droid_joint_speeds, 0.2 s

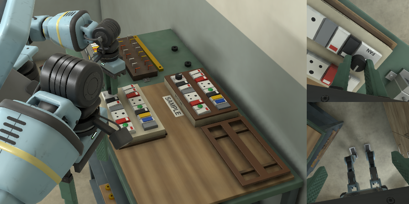R joints 143 18 -71 89 -64 115 -99, 427 -62 359, 0 0 -100, 0 -100 0, 110. L joints 123 131 -90 131 -89 95 -119, 177 550 80, 0 -1 -100, -88 48 -1, 23. Torso joints 387. Base. Camera 726 -528 934, -28 75 -60, 94 34 -2

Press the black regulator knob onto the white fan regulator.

[-0.01, 0.01, -0.01, 0.02, 0.00, -0.01, 0.00, 0.00, 0.02, 0.11, -0.02, -0.02, -0.04, 0.02, -0.18, 1.00, 0.005, 0.000, 0.000, 0.00]
